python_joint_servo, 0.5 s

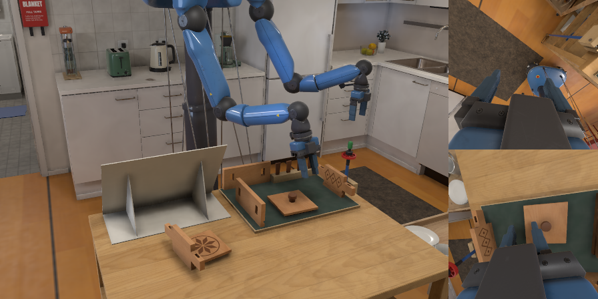R joints -6 19 86 -4 -87 27, 603 -191 147, 32 -1 -95, -35 -93 -11, 34. L joints 28 20 91 1 -113 -28, 482 413 189, 0 0 -100, 0 -100 0, 94. Torso joints 835. Base. Camera 1283 -1390 809, -62 68 -39, 74 68 1
right.servo_j([-0.107, 0.328, 1.502, -0.062, -1.522, 0.479])
right.gripper.move(0.034)
left.servo_j([0.489, 0.356, 1.596, 0.012, -1.967, -0.483])
left.gripper.move(0.094)
torso.move(0.835)
base.move(0.000, 0.000, 0.000)

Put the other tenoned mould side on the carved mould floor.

right.servo_j([-0.363, 0.528, 1.192, -0.151, -1.575, 0.759])
left.servo_j([0.488, 0.356, 1.598, 0.013, -1.968, -0.483])
